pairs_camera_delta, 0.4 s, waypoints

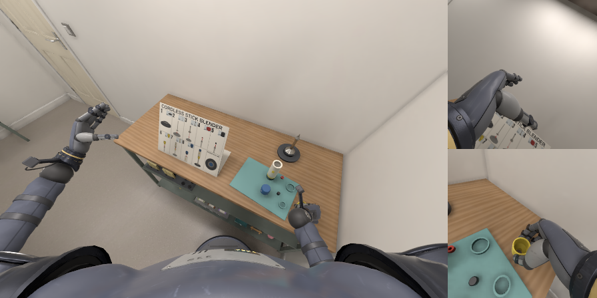R 374 272 738, 2 18 98, 100 4 -2, 37, tips 15 21 124, 21 72 126, 4 73 126, -12 65 122, -28 68 109. L -388 -94 523, 90 -39 21, 42 90 -11, 96, tips 15 12 123, 21 -106 124, 4 -106 125, -13 -107 122, -28 -104 102. Camera 810, 0 -57 -82

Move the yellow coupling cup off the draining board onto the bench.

R: position x=+0 y=+0 z=+0 grip=+11 thumb thumb_x=+0 thumb_y=-7 thumb_z=+0 index index_x=+0 index_y=+7 index_z=+0 middle middle_x=+0 middle_y=+7 middle_z=+0 ring ring_x=+0 ring_y=+10 ring_z=+0 little little_x=+0 little_y=+9 little_z=+0 | L: position x=+0 y=+0 z=+0 rotation rx=+0.0 ry=+0.1 rz=+0.1
